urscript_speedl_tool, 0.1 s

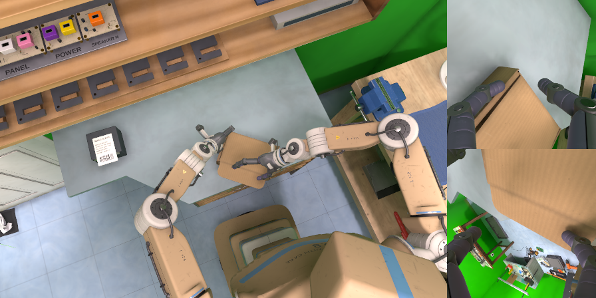R 100 1084 187, -63 76 -18, 78 58 -25, 104, tips 0 -60 146, 0 61 146. L 22 1115 343, 39 75 54, 63 -64 43, 42, tips 0 29 146, 0 -29 146. Base. Camera 2087, 1 97 25, 100 -1 0

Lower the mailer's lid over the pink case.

speedl(in_tool([0.000, 0.000, 0.000, 0.00, 0.00, 0.00]), a=5) # right
rq_move(48) # right
set_thumb([0.000, 0.000, 0.000]) # right
set_index([0.000, -0.011, 0.000]) # right
speedl(in_tool([-0.072, 0.074, 0.083, -0.10, -0.19, 1.77]), a=5) # left
rq_move(170) # left
set_thumb([0.000, 0.000, 0.000]) # left
set_index([0.000, 0.000, 0.000]) # left
set_base([0.000, 0.000, 0.00])
